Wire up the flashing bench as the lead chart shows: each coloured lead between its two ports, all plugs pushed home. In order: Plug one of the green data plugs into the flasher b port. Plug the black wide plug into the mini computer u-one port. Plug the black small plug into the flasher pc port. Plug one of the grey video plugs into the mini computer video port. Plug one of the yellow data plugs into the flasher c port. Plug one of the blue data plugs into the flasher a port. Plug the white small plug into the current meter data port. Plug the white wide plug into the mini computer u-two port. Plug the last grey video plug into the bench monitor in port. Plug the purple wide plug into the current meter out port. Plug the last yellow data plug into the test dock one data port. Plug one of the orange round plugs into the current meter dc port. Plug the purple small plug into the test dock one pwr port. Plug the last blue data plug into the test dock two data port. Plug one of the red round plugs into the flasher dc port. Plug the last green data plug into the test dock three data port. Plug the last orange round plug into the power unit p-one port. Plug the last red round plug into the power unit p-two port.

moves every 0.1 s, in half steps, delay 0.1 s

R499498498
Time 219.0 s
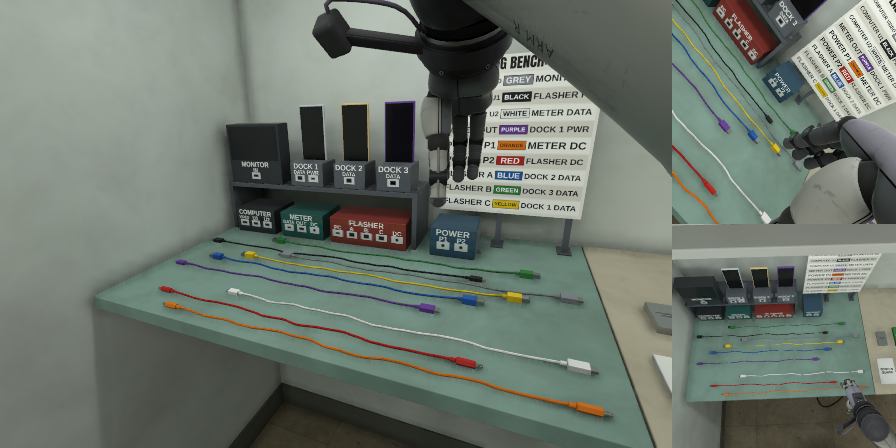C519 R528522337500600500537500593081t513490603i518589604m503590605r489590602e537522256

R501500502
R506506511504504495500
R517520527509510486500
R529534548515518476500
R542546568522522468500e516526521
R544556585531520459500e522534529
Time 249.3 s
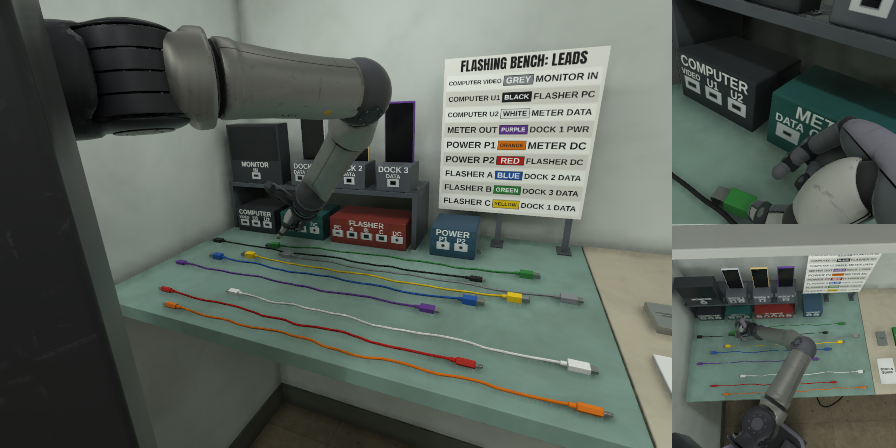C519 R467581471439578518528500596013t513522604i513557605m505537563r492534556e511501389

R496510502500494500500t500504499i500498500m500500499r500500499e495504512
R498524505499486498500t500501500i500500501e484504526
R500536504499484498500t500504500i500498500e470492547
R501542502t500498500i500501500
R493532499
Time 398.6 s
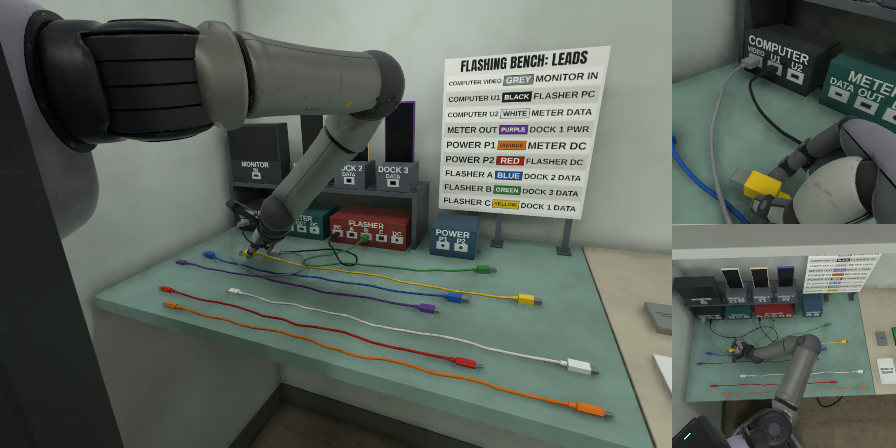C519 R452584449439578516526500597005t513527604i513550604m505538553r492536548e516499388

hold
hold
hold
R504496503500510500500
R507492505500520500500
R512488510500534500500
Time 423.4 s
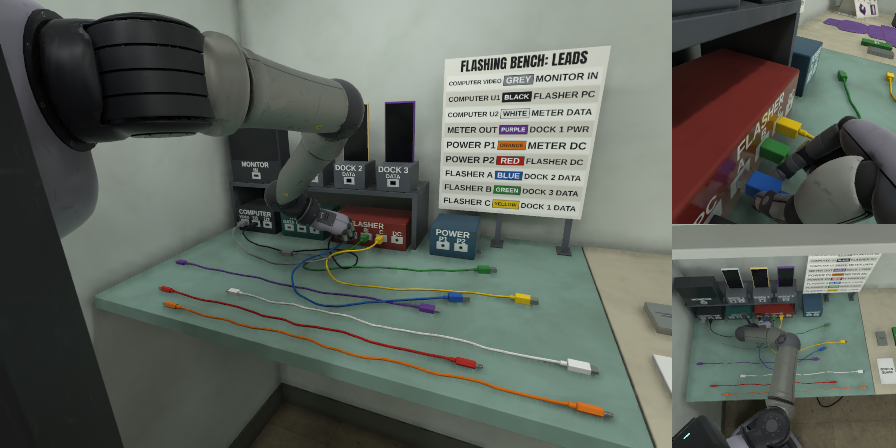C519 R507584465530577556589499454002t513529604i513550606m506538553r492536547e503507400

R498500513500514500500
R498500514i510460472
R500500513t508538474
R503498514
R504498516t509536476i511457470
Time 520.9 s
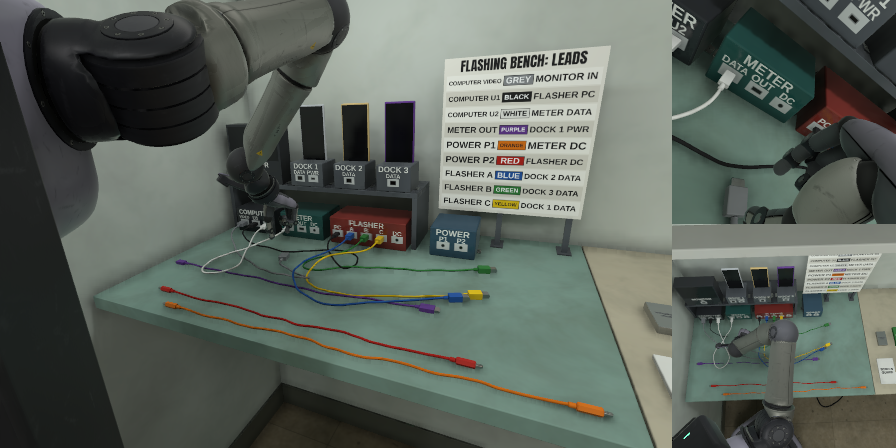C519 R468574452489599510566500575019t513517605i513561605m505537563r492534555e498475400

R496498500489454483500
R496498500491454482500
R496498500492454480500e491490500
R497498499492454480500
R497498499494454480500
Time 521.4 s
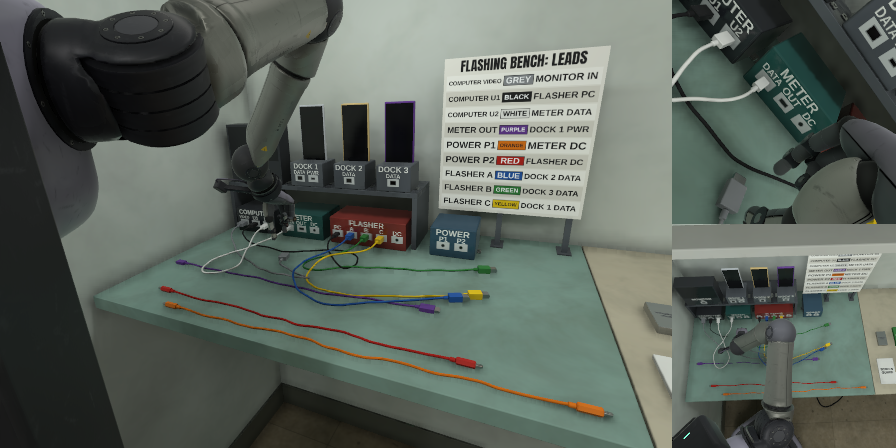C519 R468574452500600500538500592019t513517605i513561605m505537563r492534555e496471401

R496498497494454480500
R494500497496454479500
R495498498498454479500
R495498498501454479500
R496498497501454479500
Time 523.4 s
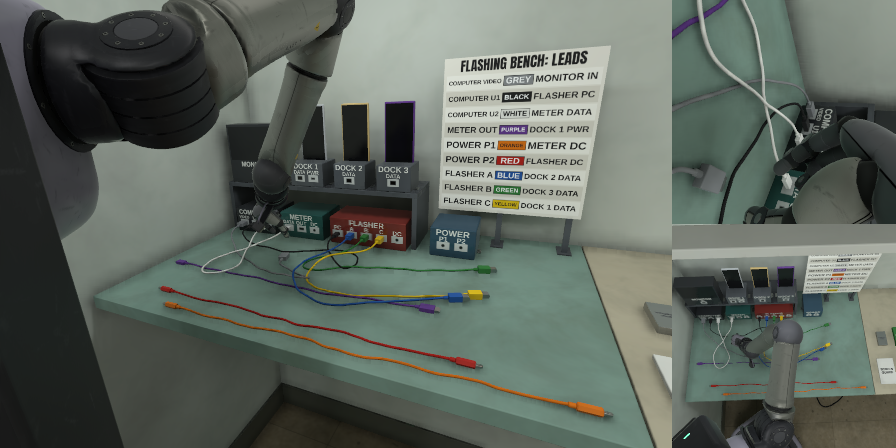C519 R467574452534584543422500562019t513517605i513561605m505537563r492534555e501471397

R502504495518456491500
R500512496514462493500
R500522496512470494500
R500524496507480496500e528542485
R499518498
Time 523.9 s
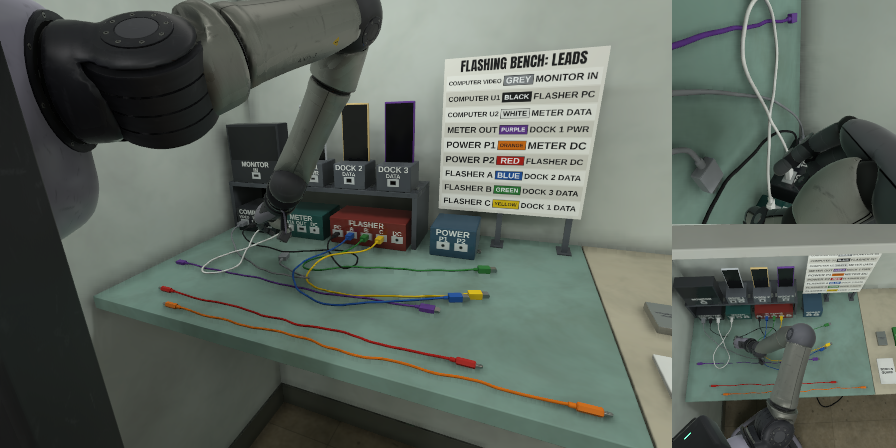C519 R468575451524576560407500537019t513517605i513561605m505537563r492534555e509477392

hold
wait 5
R498498501
hold
hold
R497498499
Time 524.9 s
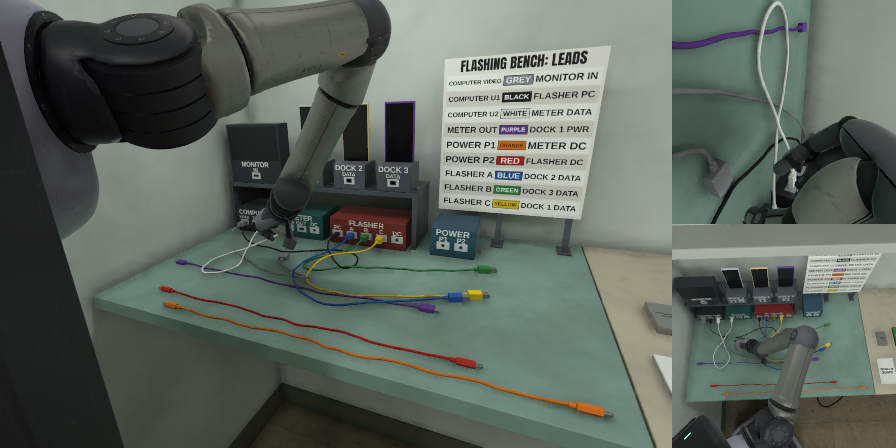C519 R468578452522575562406500533019t513517605i513561605m505537563r492534555e511481391

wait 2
R498510501500492500500t500501500i500499500
R500524504500484500500
R503542505500478500500
R505554504500476500500
R506554503500482500500
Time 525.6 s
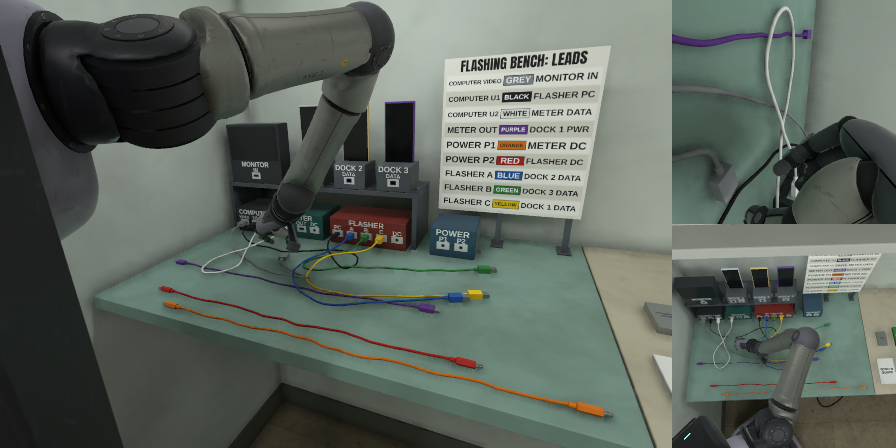C519 R467581452518575563404500527018t513518605i513561605m505537563r492534555e513485390

R504548500
R502530499
hold
hold
hold
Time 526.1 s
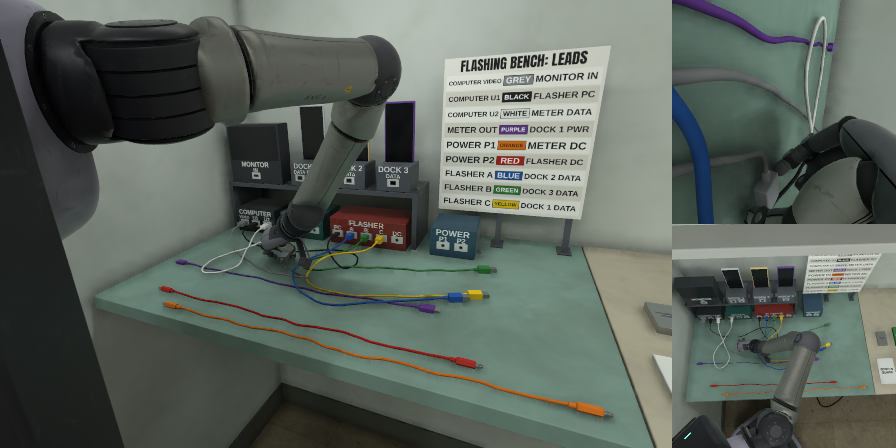C519 R468589453513575565402500519018t512518605i513561605m505537563r492534555e515494390

hold
Rt501505500i500495500
hold
Rt501505500
Rt501505500i501494500
Rt501505500i501494500
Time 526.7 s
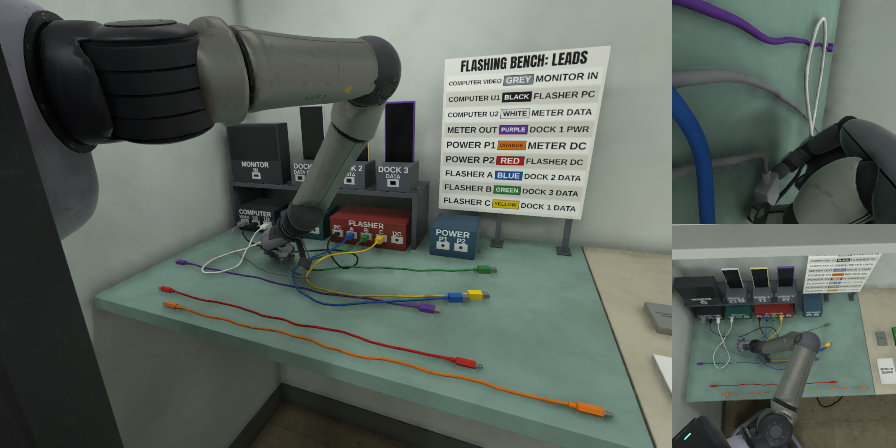C519 R468589453513575565402500519013t512522605i512557606m505537563r492534555e515494390

Rt501505500i501494500
Rt501505500i501493500
Rt501505498i501493498
Rt501513496i502485495m500500498r500500498
Rt502521492i504478491m500500497
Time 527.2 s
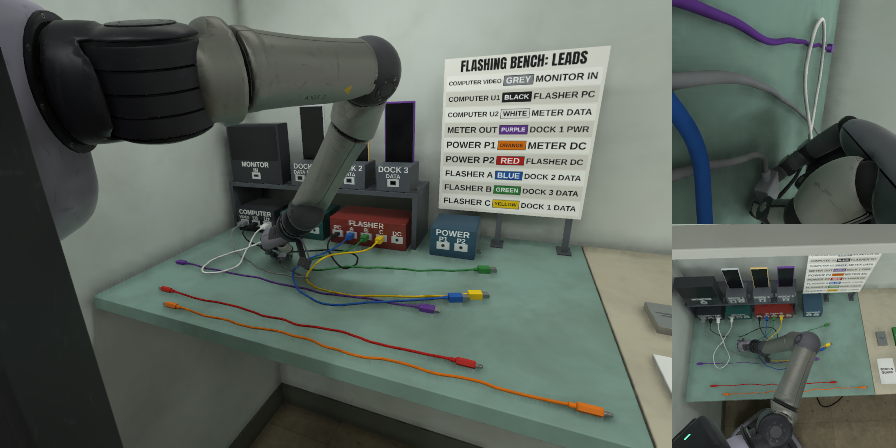C519 R468589453512575565402500519008t512525605i513554606m505537563r492534555e515494390

R500500500t503523491i505477490r500500497
R500494500t503523491i504477490m500500497
R499488498m500500497r500500498
R499478498t502520493i504480492r500500498
R499474498t501513496i501486495m500500497r500500498
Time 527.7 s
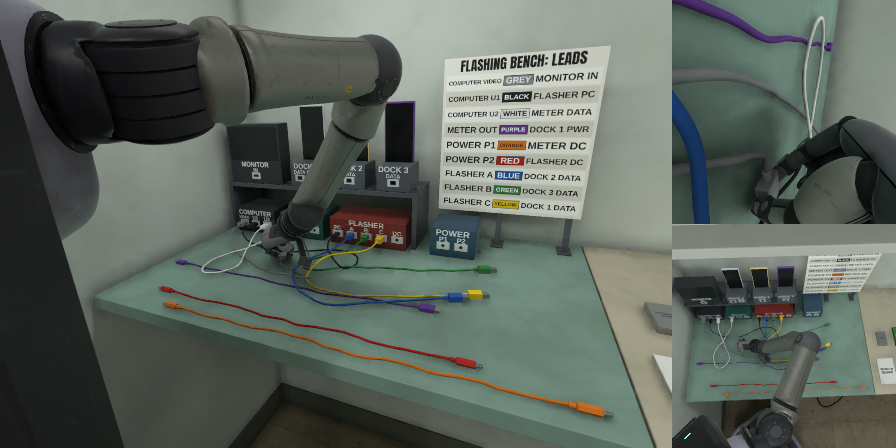C519 R468588453513575565402500519006t512526604i514553606m505537558r492534552e515494389

R497470499t502510497i500488496r500500498
R497472499i499488496m500500497r500500498
R497476499t503511497r500501498
R497482499i501489497m500500498r500501498
hold
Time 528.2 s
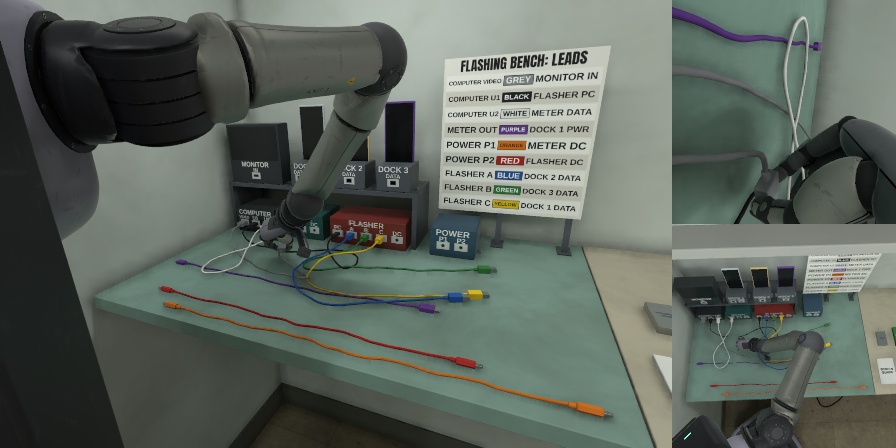C519 R468583453513575565402500519007t513525605i513553606m506537554r492534549e516491388

hold
Rt501512497m500501499r500501499
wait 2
R487480514502502499500
R472462528502506499500
R453436549502510499500
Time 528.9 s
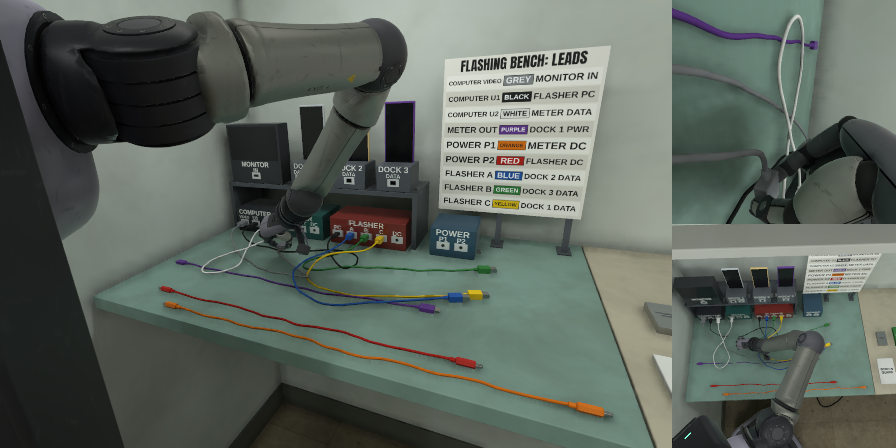C519 R468581454513575565402500520008t513526605i513553606m506538553r492536547e516490387

R441420560500512500500
R433406571500514500500
R431402575500516500500
R430398577500516500500
R428398578500518500500
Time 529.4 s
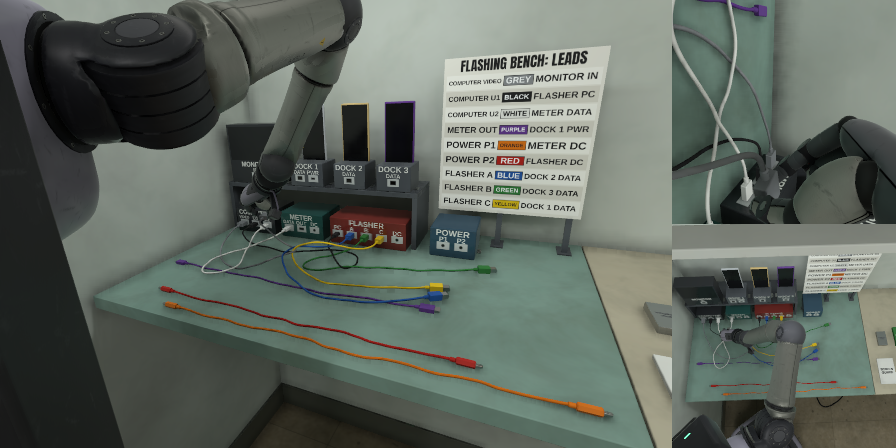C519 R456565466518575563404500528008t513526605i513553606m506538553r492536547e502475397

R426396579500516500500
R426398579502516499500
R430408582502516499500
R440426583502514499500
R464462578500510500500t500511496i502488496
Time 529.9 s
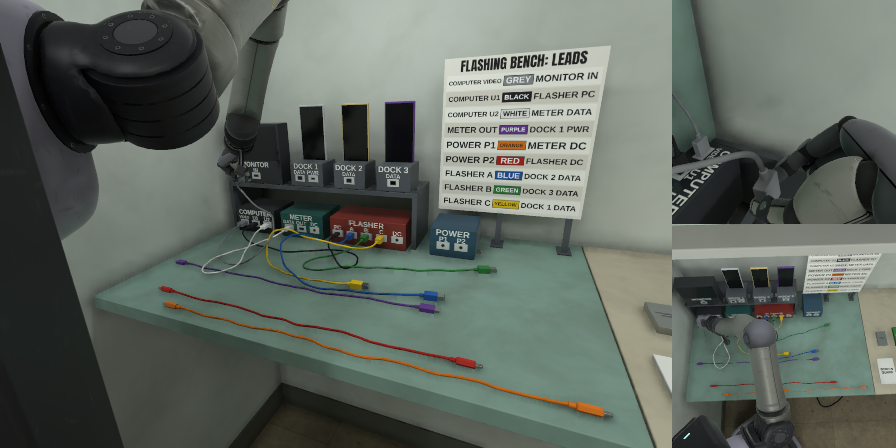C519 R442546483526575561408500539008t513526605i513553606m506538553r492536547e480460402

R488498563500506500500t500512496i502487496
R503514539t500515495i502485495
Rt501517494i503483494
Rt501512497i502489497
hold
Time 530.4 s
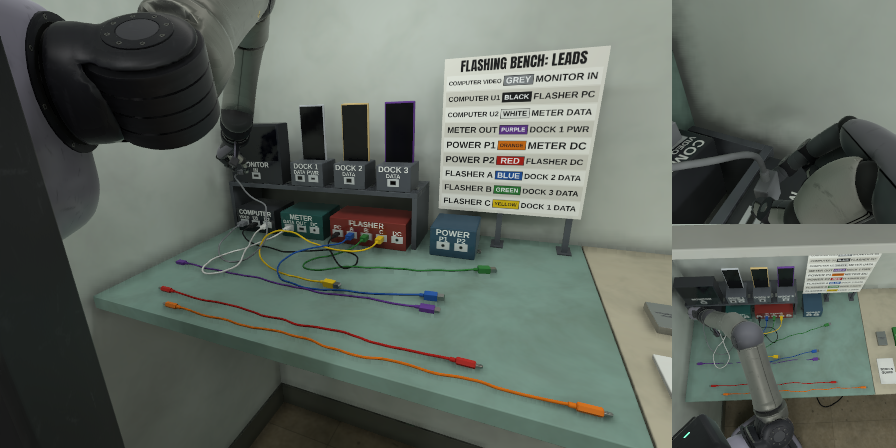C519 R440545493528575559409500542007t512526604i513553606m506538553r492536547e472463405

hold
Ri502488496
hold
hold
R498498496
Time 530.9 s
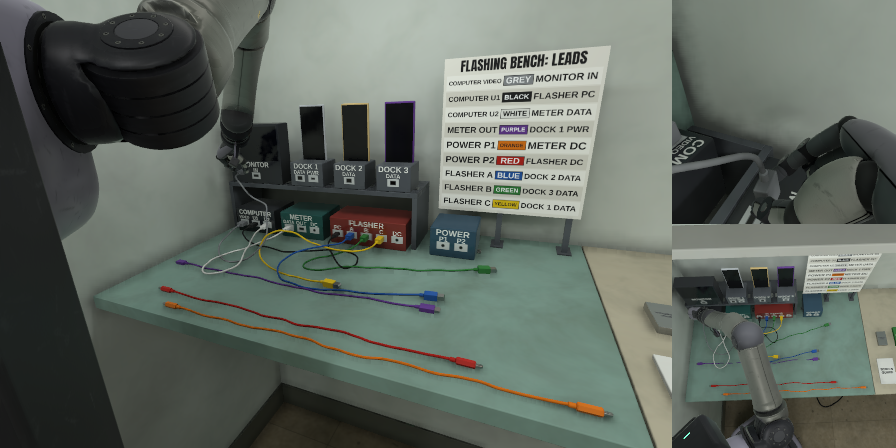C519 R440545493528575560409500542008t512525605i514553606m506538553r492536547e472463406

hold
hold
R499498498
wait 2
R501506502497504504500
R502514508495510507500t503512497
R506524515492514511500
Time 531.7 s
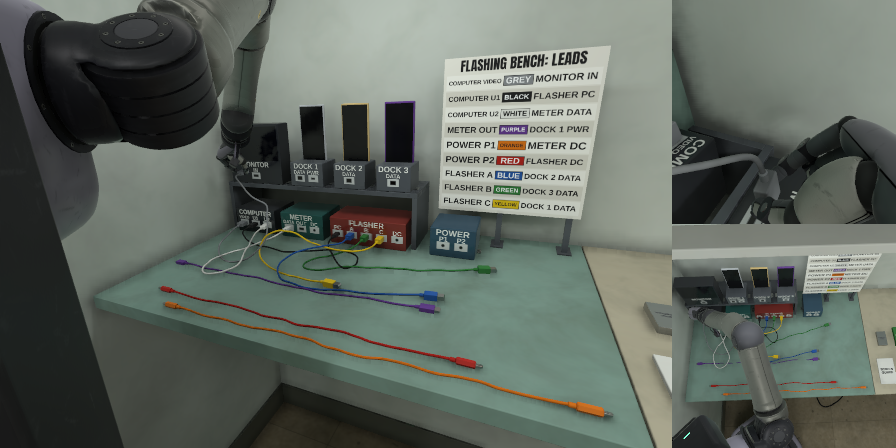C519 R440545493528576559410500543008t512525605i514553606m506538553r492536547e473464406

R508528523492516511500
R512520528494512510500
R512510528
R510502519
hold
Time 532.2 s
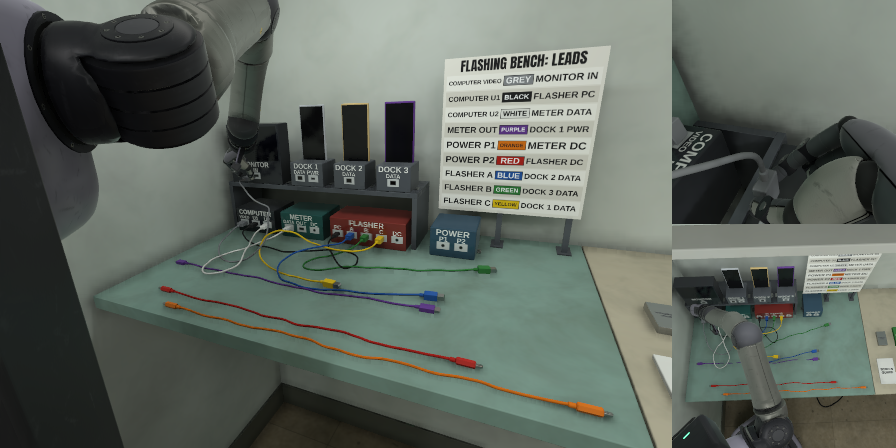C519 R442550498527580553414496550008t513525605i514553606m506538553r492536547e472469409

hold
hold
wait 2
R499498503502496495500
R499498507502492490500
R500498509
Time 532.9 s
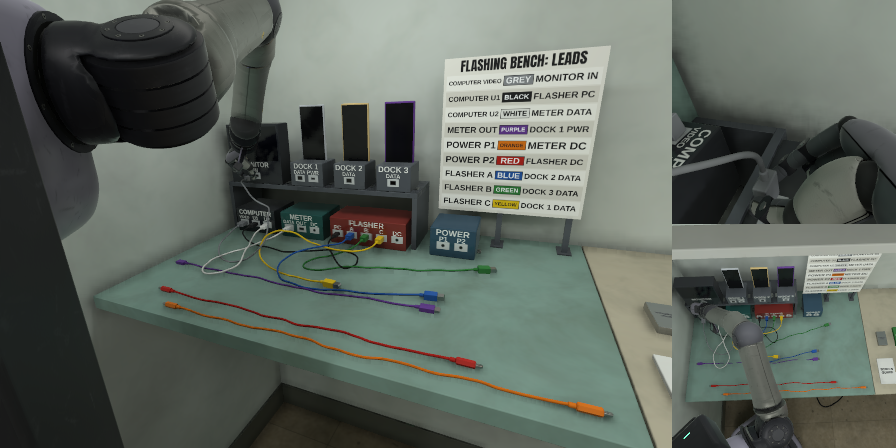C519 R443550499528580553414496550008t513525605i514553606m506538553r492536547e473471409

R501496511
R502496508
R505496509
R504498507
R504498507t500514496
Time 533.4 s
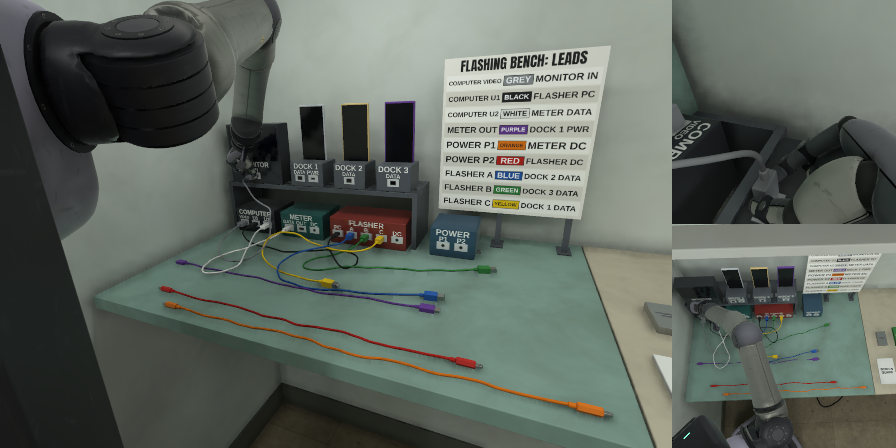C519 R443550501529579555412499547008t514525605i514553606m506538553r492536547e473472410

R504498507t500516495i501486496
R503498505t500518493i502484494
Rt500520492i502482493
Rt500522492i503479492
Rt500523491i504477490
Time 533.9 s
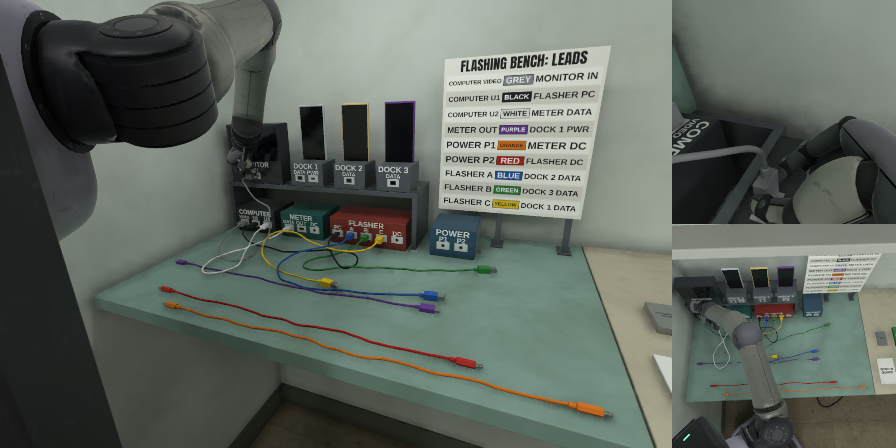C519 R443550502529579555412499547007t515526604i513553606m506538553r492536547e473473410

hold
R504498503500498500500t501528487i506472486
R506500503500494500500t503539477i508463476
R510502506500490500500t503540476i508462475
R512502510502490499500i509461474
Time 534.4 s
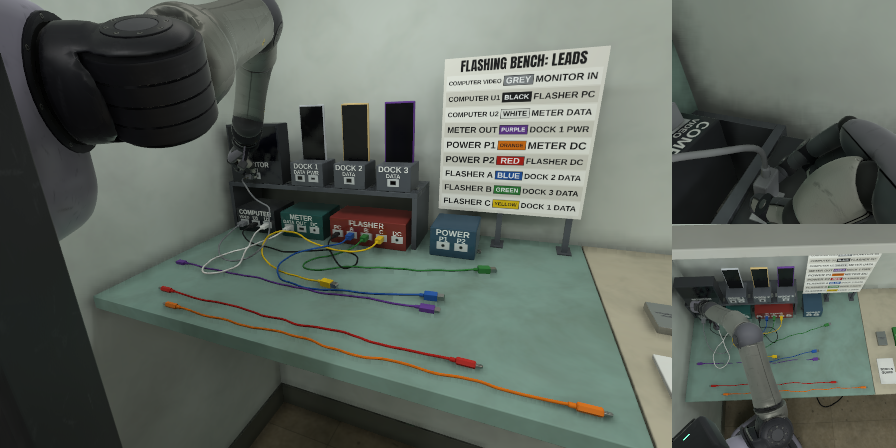C519 R443550502528579555411499546006t515527604i513552605m506538553r492536547e474474410

R515500510502492499500
R514500513
R515500515
R516502517t502537478i509459472
R517502516
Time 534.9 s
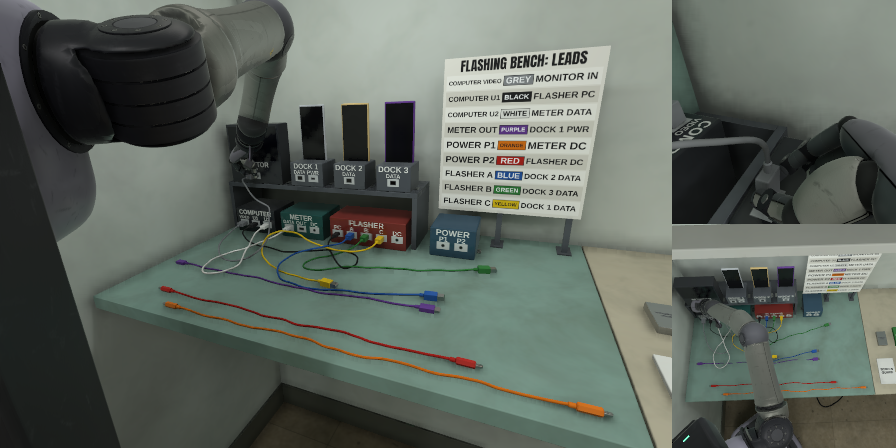C519 R444550502525579556409500541004t516529603i513555606m506538553r492536547e478477410

Rt500534479i510457471
hold
Rt498532481i509455471
R512502514
hold
hold
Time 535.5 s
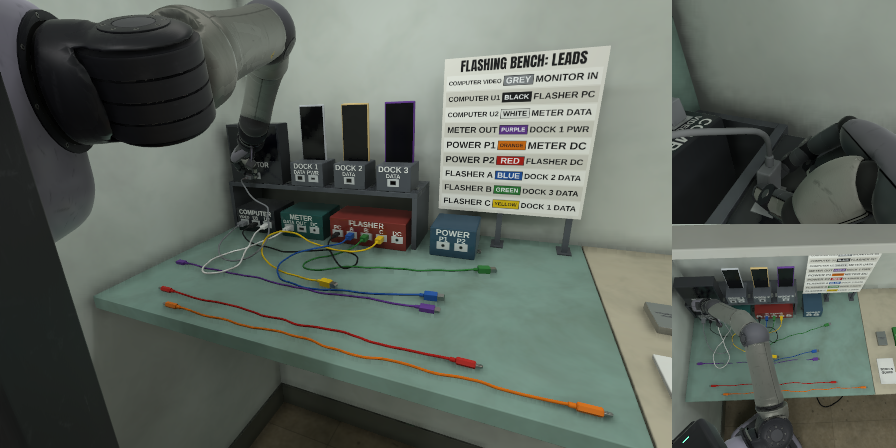C519 R445550503525579556409500541003t518532602i513557606m506538553r492536547e478478410

R511502512
R508502507502498499500t496531482i509454470
R505500502502494499500
R506502499500492500500
R509500500500492500500
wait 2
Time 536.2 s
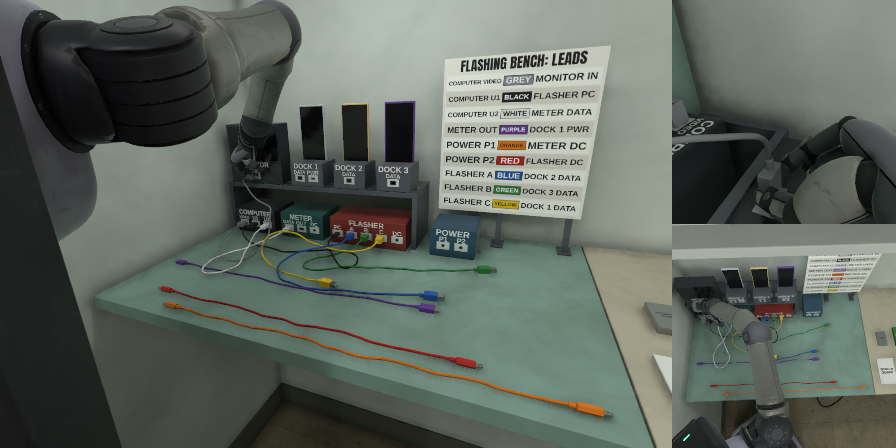C519 R445550502523579557407500538003t515531603i513557606m506538553r492536547e481478410

hold
R505500506
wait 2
R508500507
R512500510
R513502511
R515502515
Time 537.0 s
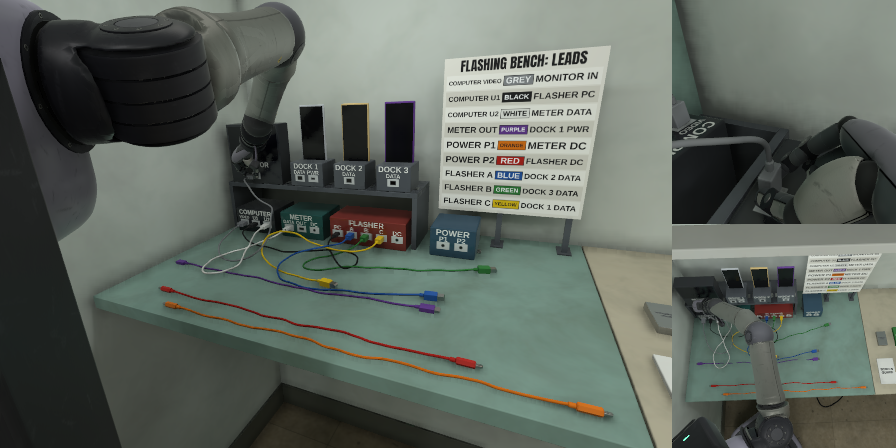C519 R445550502522579557407500536003t514531603i513557606m506538553r492536547e482479410

R516502517
R518502518
R520502521
R521502523t505534478i509456473
R519504519
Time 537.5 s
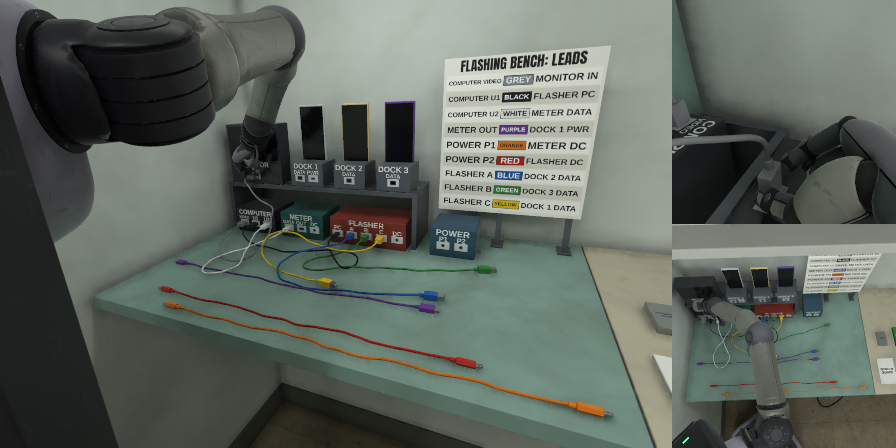C519 R446550503522579557407500536003t514532603i513557606m506538553r492536547e482481410

hold
hold
R514502513503502501500t501532480i509454472
hold
hold
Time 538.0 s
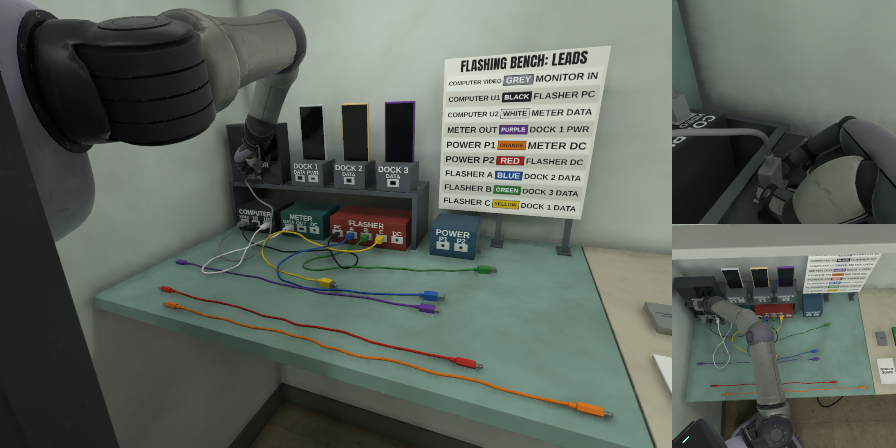C519 R447550503521579557406500535002t517534602i513559606m506538553r492536547e482482410

hold
R508502507t500527485i508457477
R503500501t499524487i507459479
R499500494t498522489i506461482
R497498490t498521489i506463483
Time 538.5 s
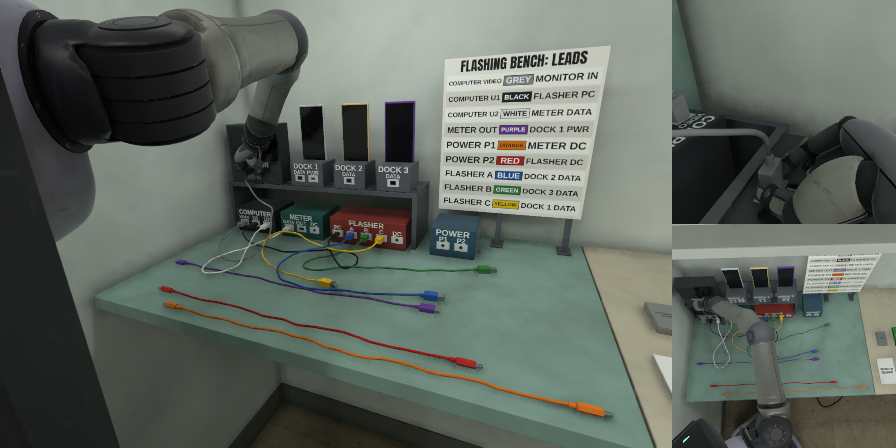C519 R447550503521579558406499535003t516533602i513559606m506538553r492536547e483481410

R497498490t499521490i506464484
Ri506465485
Ri506466485
Ri506467485
hold
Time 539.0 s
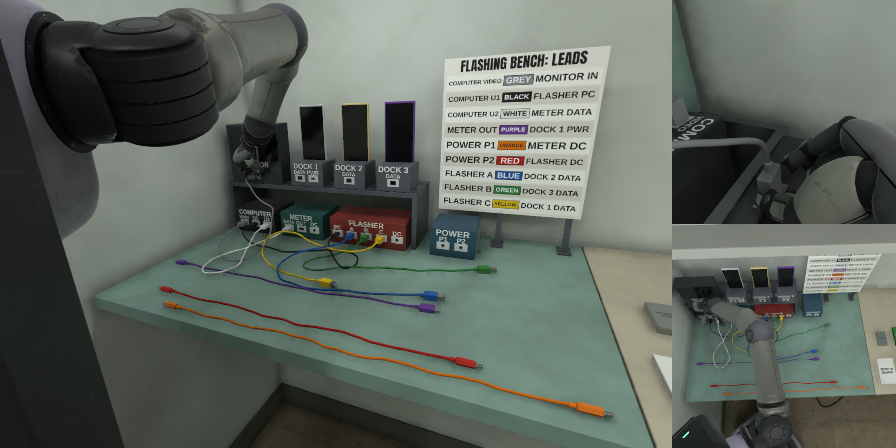C519 R446550503522579558407499536004t514531603i512557606m506538553r492536547e483479409

hold
Rt500512496i502483495
Rt501500500i499500500
Rt500499500i500501500
Rt500497500i500502500
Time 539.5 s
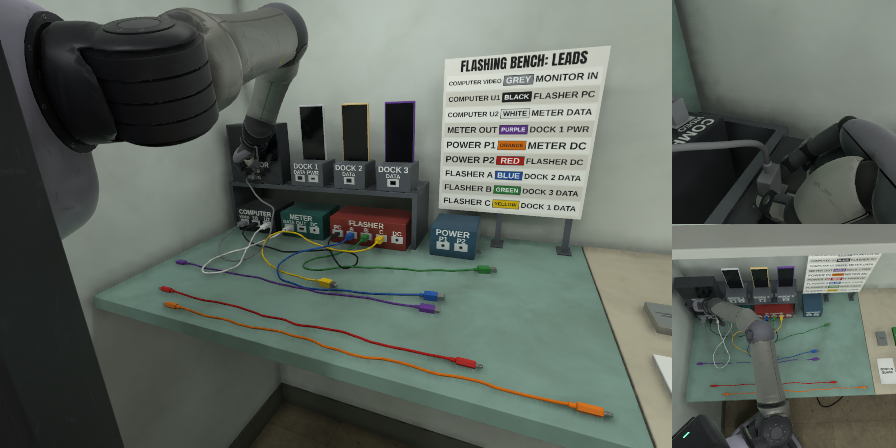C519 R446550502522579558407499536005t514530604i512558606m506538553r492536547e483479409

Rt500496500i501502500
Rt500492500i501503499m500499502r500499502
Rt500492501i501502499m500499506r500499504
Rt499494501i500500499m500498506r500498505
Rt499496501i500498500m500499506r500499505
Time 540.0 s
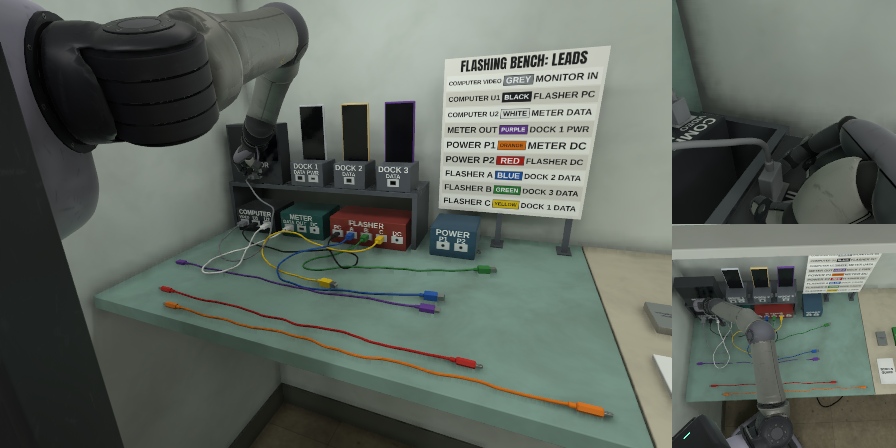C519 R446550502522579558407499536014t514523604i513563606m506537555r492535549e483479409

Ri500497500m500500504r500499504
Rm500501503r500500503
Rr500500502
Ri500498500
Ri500498499
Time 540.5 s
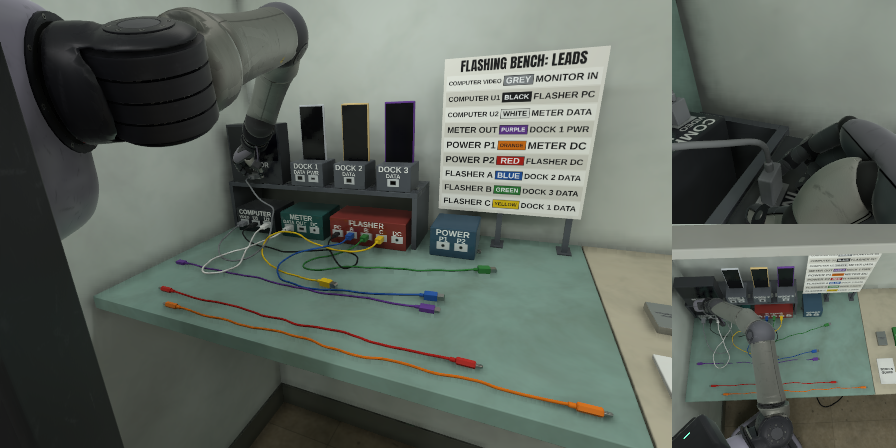C519 R446550502522579558407499536017t513519605i513561606m506537562r492534555e483479409

Ri500497499
hold
R497494495
R493476483
R496458466500504500500
R512454437502514499500i500497500
R534466410501526497500i500498500
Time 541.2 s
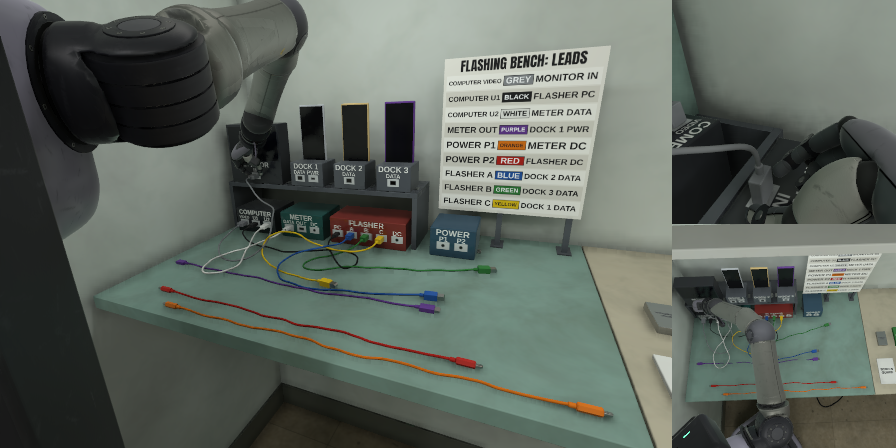C519 R446547500522579558407499537016t513519605i513559605m506537562r492534555e483476408

R560490394501538497500i500501500
R580510390501546497500i500501500e478410453
R591524389501550497500e481432460
R595530389501550497500e487448466
R594532390501550497500
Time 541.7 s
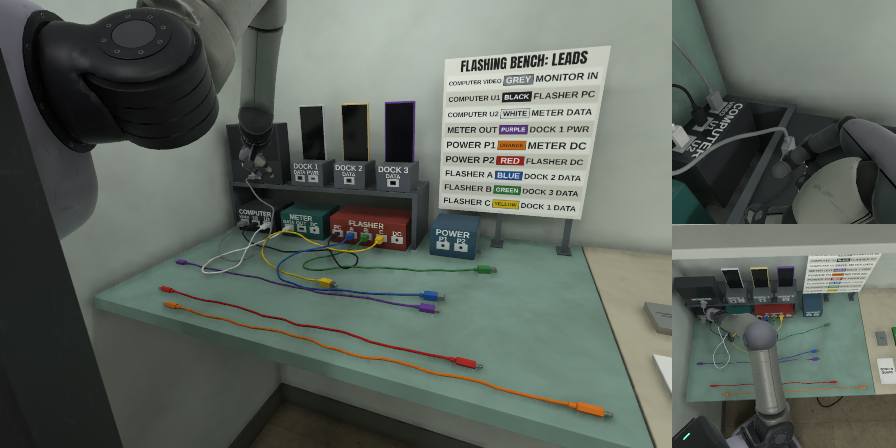C519 R459546479537578551420499560016t513519605i513559605m506537562r492534555e480456399

R592532391503550496500
R590532392503550496500
R590534392502550495500
R590534392500548496500e511498492
R590534392500548496500e520504494
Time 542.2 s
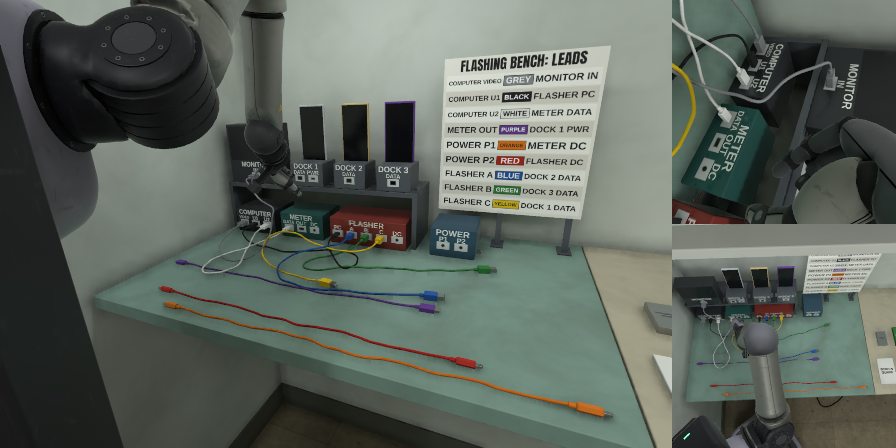C519 R479553458553576537445499583016t513519605i513559605m506537562r492534555e479450395

R590534392500548496500e528510497
R590532392500548496500
R590532392500548496500
R591532394501550497500
R591534394501550497500
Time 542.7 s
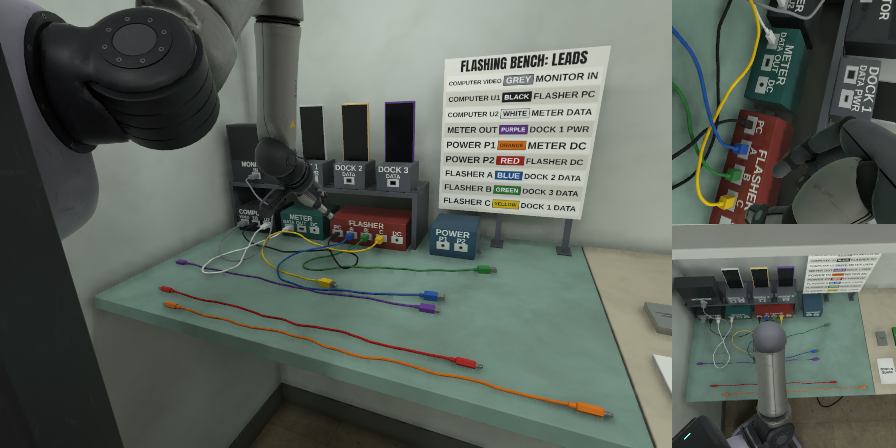C519 R498560436564575517474499597016t513519605i513559605m506537562r492534555e484452394

R591534394498548496500e549532499
R591534394498548496500e553534497
R591532394498548496500e555536494
R591532394500548496500e554538492
R591532394500548496500e554540487
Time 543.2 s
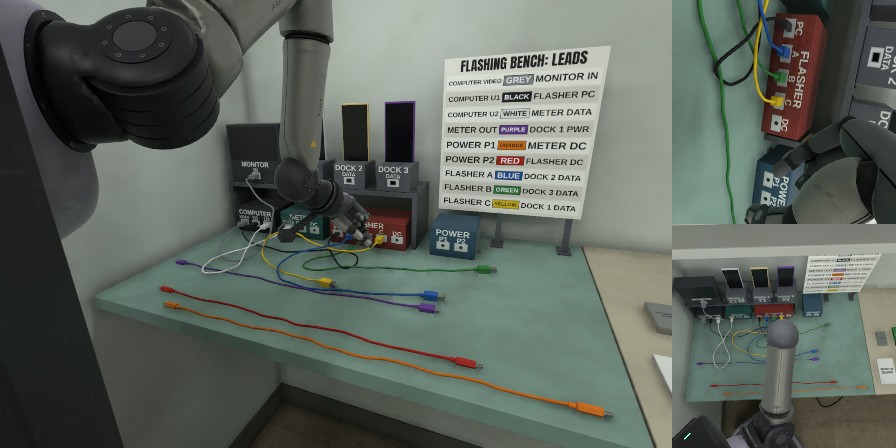C519 R517567414567574495508500600016t513519605i513559605m506537562r492534555e494458394

R590534396498546496500e554542483
R585536404498544496500
R567540422498536496500
R547540444499526498500
R526530468499516498500
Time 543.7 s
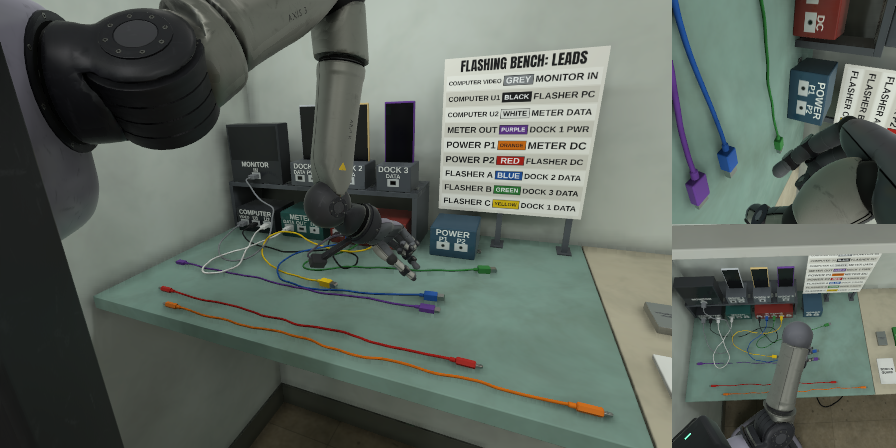C519 R534575395564573475537500593016t513519605i513559605m506537562r492534555e504467391

hold
hold
hold
R497500499
hold
R498508501500498500500t500501500
